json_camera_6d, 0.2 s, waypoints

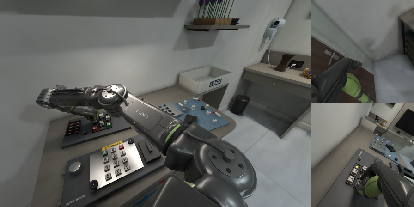R -337 81 628, -8 68 72, 92 -22 31, 6, tips 15 31 124, 16 59 125, 7 45 62, -10 42 56, -22 42 51. L -554 340 -49, 0 82 58, 81 34 -48, 96, tips 15 12 123, 21 -106 124, 4 -106 125, -13 -107 122, -28 -104 102. Base. Head -54 35. Camera 477, 0 -82 -58
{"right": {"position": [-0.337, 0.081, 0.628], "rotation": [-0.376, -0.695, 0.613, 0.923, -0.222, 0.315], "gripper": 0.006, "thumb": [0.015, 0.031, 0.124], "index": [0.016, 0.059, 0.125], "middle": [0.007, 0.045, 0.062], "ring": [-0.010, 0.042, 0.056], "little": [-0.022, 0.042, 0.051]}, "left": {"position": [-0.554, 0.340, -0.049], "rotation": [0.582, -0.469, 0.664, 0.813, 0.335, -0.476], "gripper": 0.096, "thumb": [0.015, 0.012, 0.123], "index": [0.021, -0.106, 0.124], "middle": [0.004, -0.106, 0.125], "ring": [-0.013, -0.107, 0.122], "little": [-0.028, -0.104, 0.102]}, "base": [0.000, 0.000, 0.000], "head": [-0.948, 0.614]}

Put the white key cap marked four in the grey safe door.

{"right": {"position": [-0.336, 0.086, 0.631], "rotation": [-0.377, -0.694, 0.614, 0.923, -0.222, 0.315], "gripper": 0.000, "thumb": [0.016, 0.042, 0.121], "index": [0.018, 0.048, 0.122], "middle": [0.007, 0.045, 0.062], "ring": [-0.010, 0.042, 0.056], "little": [-0.021, 0.041, 0.052]}, "left": {"position": [-0.554, 0.340, -0.049], "rotation": [0.583, -0.468, 0.664, 0.813, 0.336, -0.476], "gripper": 0.096, "thumb": [0.015, 0.012, 0.123], "index": [0.021, -0.106, 0.124], "middle": [0.004, -0.106, 0.125], "ring": [-0.013, -0.107, 0.122], "little": [-0.028, -0.104, 0.102]}, "base": [0.000, 0.000, 0.000], "head": [-0.947, 0.614]}
